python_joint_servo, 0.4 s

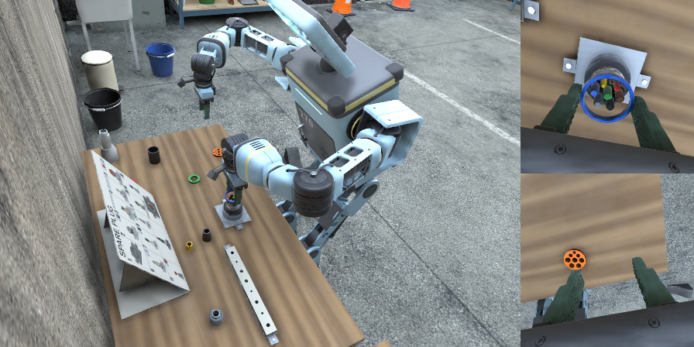R joints 128 72 -106 122 -87 86 -130, 407 -347 167, 0 0 -100, -1 -100 0, 58. L joints 114 26 -101 107 87 -79 81, 446 79 104, 1 0 -100, 1 -100 0, 59. Torso joints 436. Base. Camera 777 828 954, -37 -64 -67, -90 42 8
right.servo_j([2.230, 1.250, -1.847, 2.124, -1.524, 1.502, -2.268])
right.gripper.move(0.058)
left.servo_j([1.992, 0.454, -1.765, 1.859, 1.524, -1.387, 1.417])
left.gripper.move(0.059)
torso.move(0.436)
base.move(0.000, 0.000, 0.000)

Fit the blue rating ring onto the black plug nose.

left.servo_j([1.940, 0.446, -1.791, 1.840, 1.468, -1.352, 1.417])
left.gripper.move(0.057)
